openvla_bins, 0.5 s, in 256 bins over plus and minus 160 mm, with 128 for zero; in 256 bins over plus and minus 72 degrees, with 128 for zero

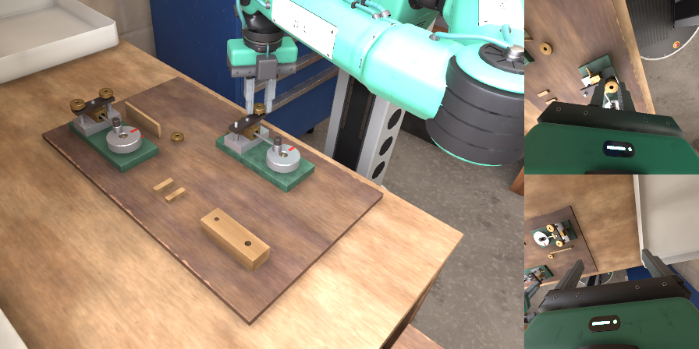R -423 -407 768, -5 74 67, -68 -51 52, 110. L -6 -127 770, -6 74 68, 97 -11 20, 24. Camera 518, 5 -74 -67

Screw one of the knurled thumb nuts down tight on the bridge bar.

128 128 128 128 128 128 255 127 127 128 121 207 199 0
